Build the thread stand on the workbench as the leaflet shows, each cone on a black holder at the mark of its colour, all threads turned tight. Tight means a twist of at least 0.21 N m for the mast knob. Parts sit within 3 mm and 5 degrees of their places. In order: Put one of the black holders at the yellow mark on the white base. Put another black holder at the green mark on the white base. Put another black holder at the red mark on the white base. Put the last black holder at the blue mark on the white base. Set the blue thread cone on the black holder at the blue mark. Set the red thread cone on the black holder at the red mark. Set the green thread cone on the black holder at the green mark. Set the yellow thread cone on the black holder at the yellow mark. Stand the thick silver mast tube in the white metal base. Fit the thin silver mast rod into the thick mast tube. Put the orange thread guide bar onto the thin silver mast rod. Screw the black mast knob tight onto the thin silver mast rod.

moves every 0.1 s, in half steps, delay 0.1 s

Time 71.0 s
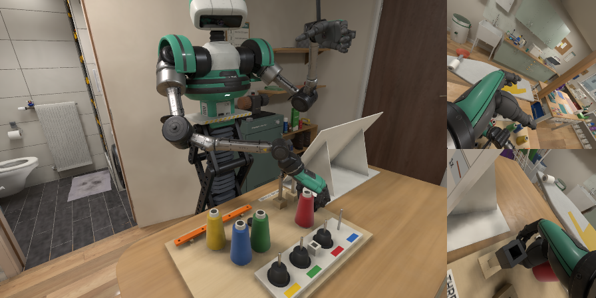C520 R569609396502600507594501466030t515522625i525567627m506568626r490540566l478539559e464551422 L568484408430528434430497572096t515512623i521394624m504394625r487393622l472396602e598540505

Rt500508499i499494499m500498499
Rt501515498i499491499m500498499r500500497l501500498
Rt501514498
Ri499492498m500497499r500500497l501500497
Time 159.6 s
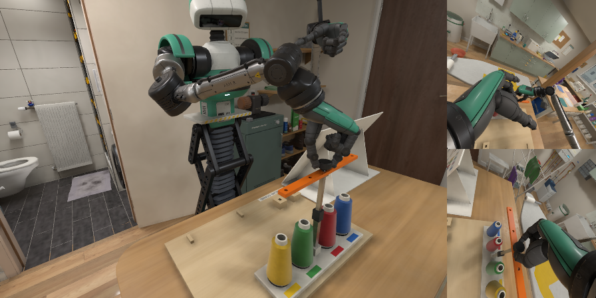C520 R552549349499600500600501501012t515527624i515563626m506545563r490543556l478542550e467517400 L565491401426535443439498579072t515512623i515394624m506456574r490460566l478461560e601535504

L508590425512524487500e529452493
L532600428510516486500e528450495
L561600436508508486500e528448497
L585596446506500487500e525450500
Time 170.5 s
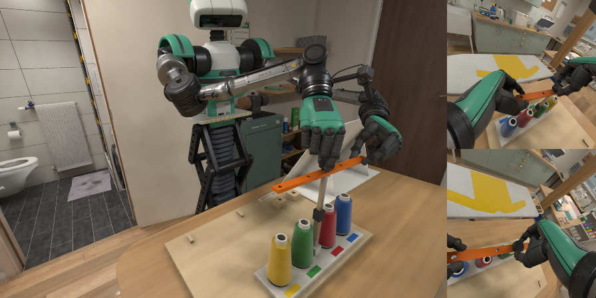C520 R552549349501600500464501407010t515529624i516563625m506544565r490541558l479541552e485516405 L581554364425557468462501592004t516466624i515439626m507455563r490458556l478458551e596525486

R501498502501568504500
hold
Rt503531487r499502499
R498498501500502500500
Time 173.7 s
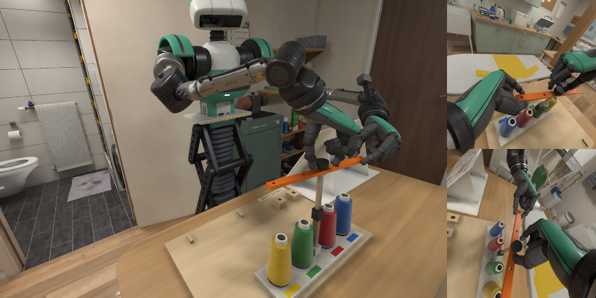C520 R552549350500600500599500512022t515521624i515573625m507544574r490540566l478539559e469514399 L580554364424557468462501593004t515466624i516439626m507455563r490457556l478458551e596526486

R498500506
R494500509
R494500507
R495498503
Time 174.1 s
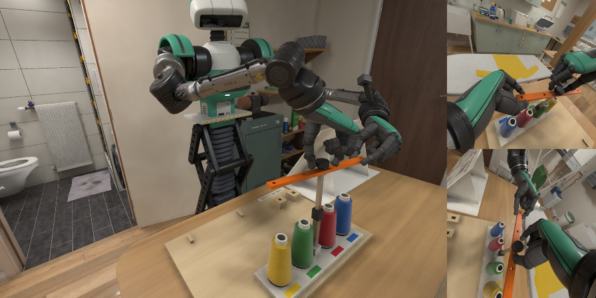C520 R552549350499600500599501512022t515521624i515573625m507544574r490540566l478539559e468515399 L580554364424557468462501593004t515466624i516439626m507455563r490457556l478458551e596526486

hold
hold
R501502502t500503500i500498500
Rt500505500i500496500
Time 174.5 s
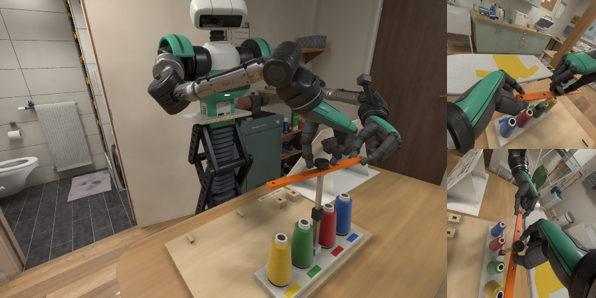C520 R551549351499600500599501512022t515521624i515573625m507544574r490540566l478539559e467515399 L580554364424557468462501593004t515466624i516439626m507455563r490457556l478458551e596526486

R499500502500502500500t500505500i500496500
Rt500505500i500496500
R500500500500502500500t500504500i500496500
R500500500500504500500t500505500i500496500
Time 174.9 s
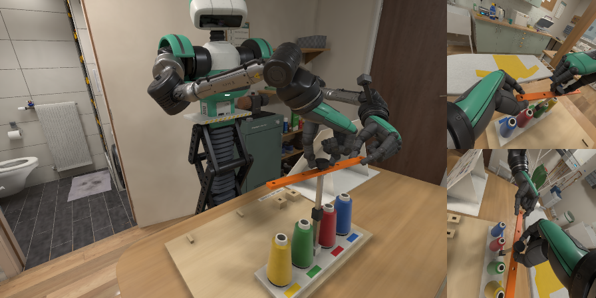C520 R551549351499600500599501511015t515527625i515569625m507544574r490540566l478539559e467516399 L580554364424557468462501593004t515466624i516439626m507455563r490457556l478458551e596526486

R502498501500512500500t500501500i500499500
R500498500500528500500t501512496i502489497m500500499r500500499l501500499
R500500500500558500500t503525491i504476492m500500497r500500497l501500497
R500500500500588500500t504533486i505469487
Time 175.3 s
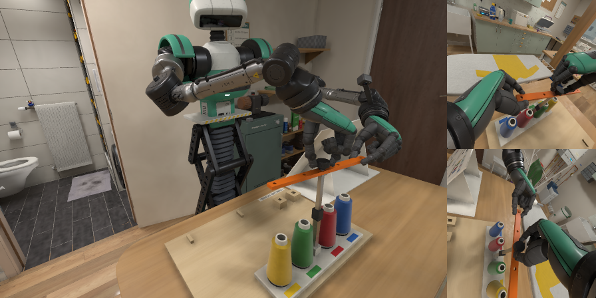C520 R551549351499600500600501496011t515529624i516567625m507544573r490540565l479539559e462518399 L581554364424557468462501593004t515466624i516439626m507455563r490457556l478458551e596526486

R499498502500602500500m500500497r500500497l501500497
R501498502500604500500t505532486i504469486m500500497r500500497
R504498501499606502500i505469486m500500497l501501498e516496500
R504498499499606502500m500500497r500500497l500500498
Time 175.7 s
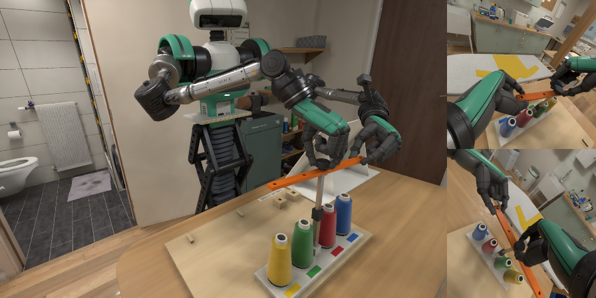C520 R551550350499600501572501430009t513530624i517566625m507544569r490540561l479539555e458519400 L580554364424557468462501593004t515466624i516439626m507455563r490457556l478458551e596526486

R504498499499606502500
R502498499501606502500t507532486m500500497r500501497l500500498
R502498499501608502500
R501498498499606504500m500500497r500501498l500501499
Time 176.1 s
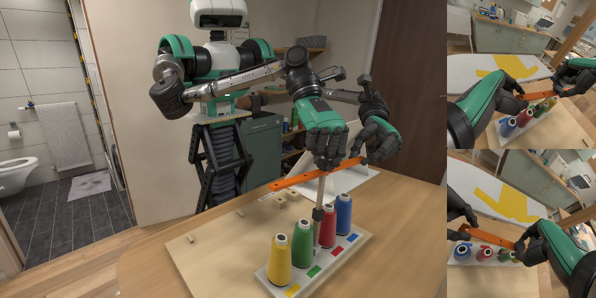C520 R552549350500600501503501400010t515530624i515566625m507544566r490541558l479539553e474518402 L580554364424557468462501592004t516466624i516439626m507455563r490457556l478458551e596526486

R502498499499600504500e605466534
R502498499499592504500
R500498500499568502500i506469487m500501499r500501499l500501499
R499500502501532502500
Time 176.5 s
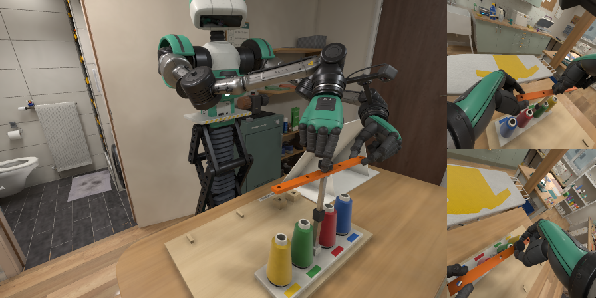C520 R552549350500600500444500417010t516530624i515566625m507544564r490541557l479540552e490513407 L580554364424557468462501592004t516466624i516439626m507455563r490457556l478458551e596526486

hold
Rr499501499l500501500
R498498501500500500500
hold
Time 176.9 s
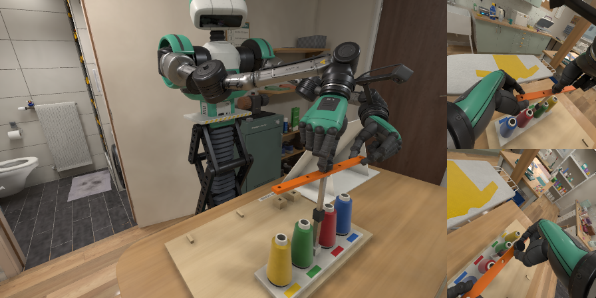C520 R552549350499600501433500426010t516531624i515566625m507545563r490542556l478542551e495511410 L580554364424557468462501592004t516466624i516439626m507455563r490457556l478458551e596526486

Rt502523492i504477492
Rt500507498i501493498
Rt500499500i500501500
Rt500499500i500501500
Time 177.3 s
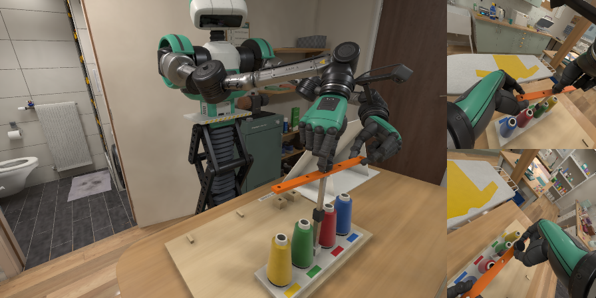C520 R552549350499600501432500426011t516530624i515566625m507545563r490543556l478542551e495511410 L580554364424557468462501592004t516466624i516439626m507455563r490457556l478458551e596526486

R500500500500496500500t500499500i500501500
R500500500500486500500t500498500i500502500
R499500502500468500500t500492500i500506500m500499502r500499502l500499501
R498500501500438500500m500499506r500499504l501497503
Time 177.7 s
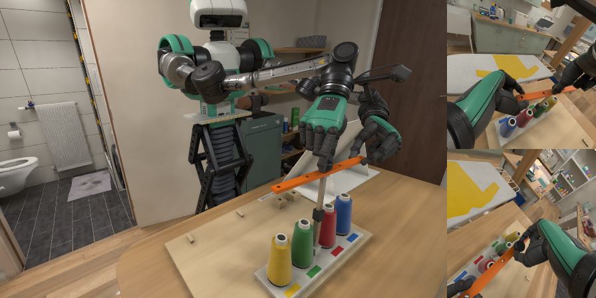C520 R552549350499600501436500423015t516528624i515569625m507545563r490543556l478542551e494511409 L580554364424557468462501592004t516466624i516439626m507455563r490457556l478458551e596526486

R498498501501410498500t499495500i500502500l500499503e403530460
R496498501501398498500m500500506r500499506l501499505
R497498503501394498500m499500506
R499500504501394498500r500499505l500500503
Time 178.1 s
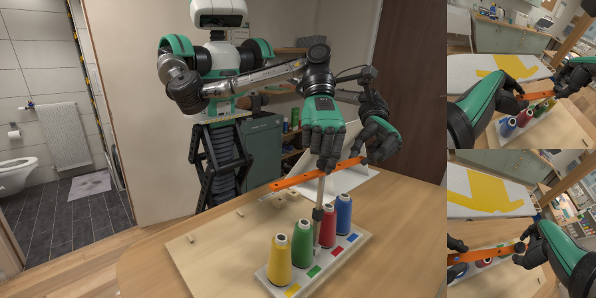C520 R552549350499600500497500400023t515521624i515573625m507544570r490541562l478540556e471518401 L580554364424557468462501593004t516466624i516439626m507455563r490457556l478458551e596525486

R499498502501394498500t500501500r500500502l500500502
R500498500501394498500m500500501r500500502e439496490
R501498498502394499500i500499500l501500501
R499498498503396497500l501500501
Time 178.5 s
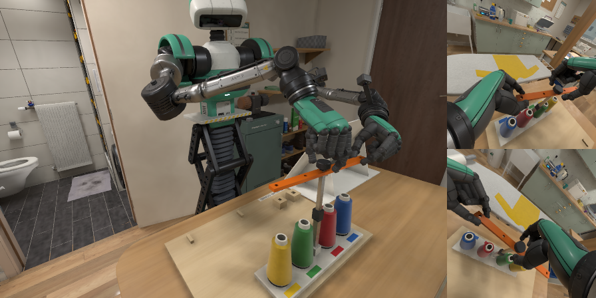C520 R552550350498600500568502427022t515521624i515573625m506543574r490540566l478539559e459518399 L580554364424557468462501593004t516466624i516439626m507455563r490457556l478458551e596525486

R499498498501396496500
R499498496501396496500
R501498496501404496500
R502498499501440496500
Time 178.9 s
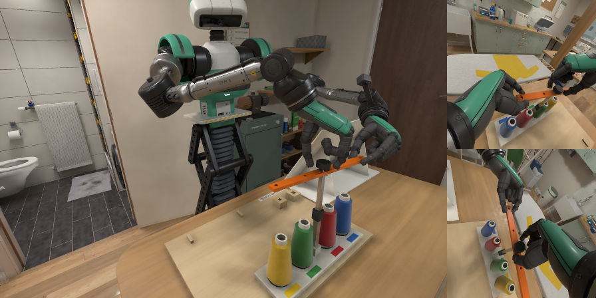C520 R551550350498600500600502494022t515521624i515573625m506543574r490540566l479539559e466515399 L580554364424557468462501592004t516466624i516439626m507455563r490457556l478458551e596525486

hold
R499498502
R498496501500500500500
hold
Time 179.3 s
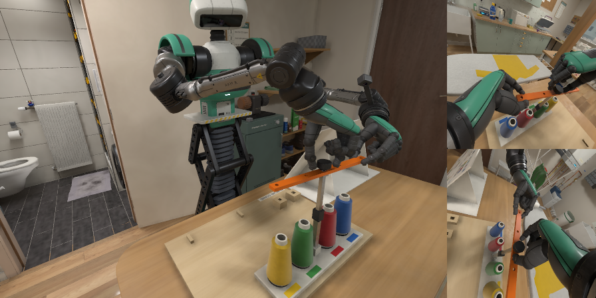C520 R552549350500600501599500511022t515521624i515573625m506543574r490540566l479539559e468514399 L580554364424557468462501593004t516466624i516439626m507455563r490457556l478458551e596525486

R500500500
hold
hold
R500500500
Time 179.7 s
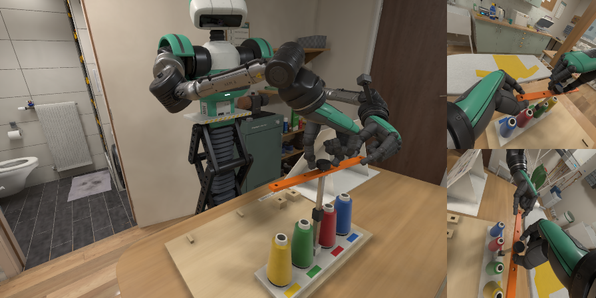C520 R552549350500600501599500511022t515521624i515573625m506543574r490540566l479539559e468514399 L580554364424557468462501593004t516466624i516439626m507455563r490457556l478458551e596525486

hold
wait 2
Rt500505500i500495500
R498498499500502500500
Ri500495500
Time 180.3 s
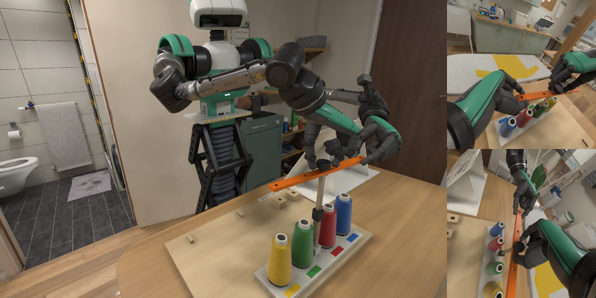C520 R552549350500600501599500511017t515525624i515570625m506543574r490540566l479539559e468514399 L580554364424557468462501593004t516466624i516439626m507455563r490457556l478458551e596525486

Rt500504500i500495500
R500498500500502500500t500504500i500495500
R500500500499504502500t500499500i500497500
R500500500500512500500t501511497i502488496m500500499r500500499l500500499
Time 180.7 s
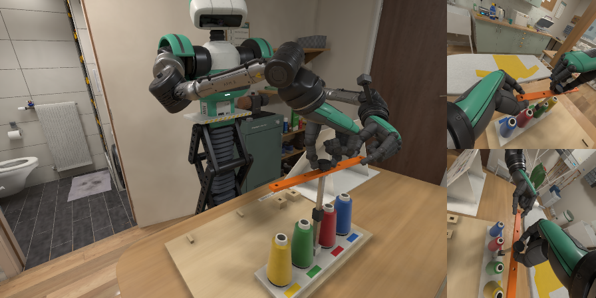C520 R552549350500600501600500510013t515527625i515567626m506543574r490540566l479539559e468514399 L580554364424557468462501593004t516466624i516439626m507455563r490457556l478458551e596525486

R500500500500526500500t502524492i504476491m500500497r500500497l500500497
R498500501500558500500t504534486i506469486
R499498504499588502500i505471487m500500497r500500497l501501497
R499498504500602500500i506470487m500500497r500500497
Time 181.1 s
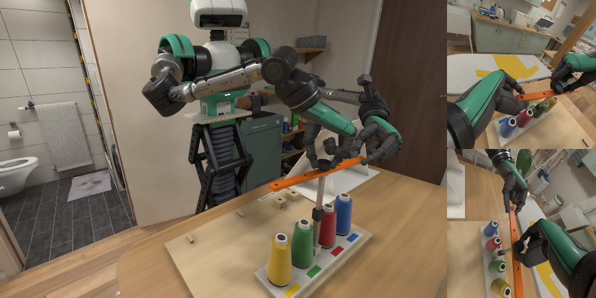C520 R551550349499600501598501479010t514529624i515564625m506544571r490540563l479540557e463516399 L580554364424557468462501593004t516466624i516439626m507455563r490457556l478458551e596525486

R501498502500606500500m500500497l501501498
R503498503500606500500m500500497r500500497l500500498e515498500
R506498502499606502500
R504498501499606502500m500500497r500501497l500500498
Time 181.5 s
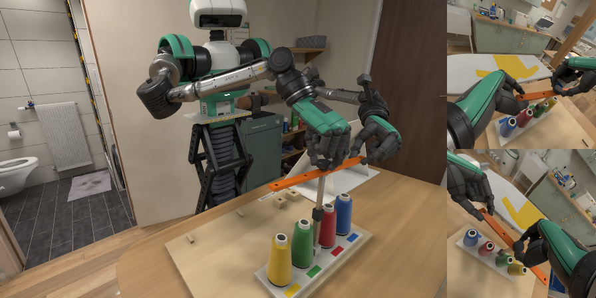C520 R551550349500600501548501412010t514529624i515564625m506544567r490540560l479540554e461518399 L580554364424557468462501592004t516466624i516439626m507455563r490457556l478458551e596526486

R504498501499606502500
R502498499499606502500t506531487m500500497r500501498l500501498
R502498499501606504500e606474528
R502498501501602504500
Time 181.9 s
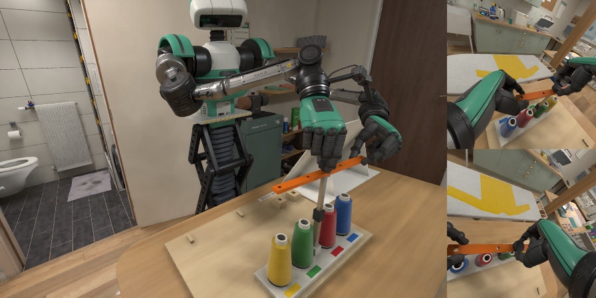C520 R552549349500600501473501404010t513529624i515564625m506544564r490541557l478541551e479516403 L580554364424557468462501592004t516466624i516439626m507455563r490457556l478458551e596526486

R504498501499596504500t507531487i506469486m500501499r500501499
R501498502499566502500
R501498504499530502500
hold
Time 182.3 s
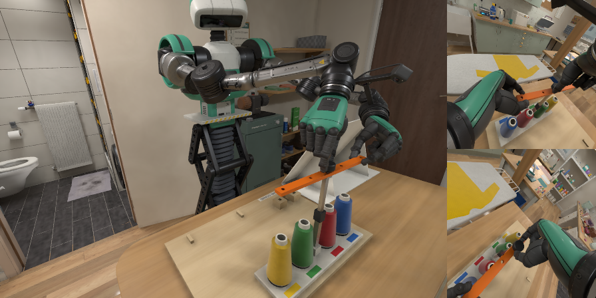C520 R552549349500600500432500427010t516529624i515564625m506545563r490542556l478541551e495510410 L581554364424557468462501592005t516467624i515439626m507455563r490457556l478458551e596526486

R498498501
Lt500482493
hold
Rt503528490i505472488r500501499
